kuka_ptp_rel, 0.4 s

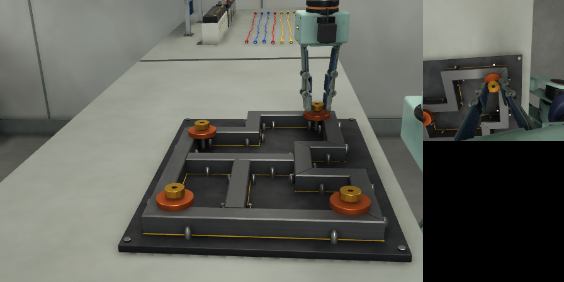R joints -20 37 -83 136 51 52 161, 240 -241 929, 2 1 -100, -98 -20 -2, 28. Torso joints 349. Base. Camera 318 793 1251, 13 -92 -37, -99 -13 -5

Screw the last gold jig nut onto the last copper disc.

PTP_REL {A1 -0.13, A2 0.35, A3 0.03, A4 -0.34, A5 -0.34, A6 0.36, A7 0.29}
GRIP(38.5)
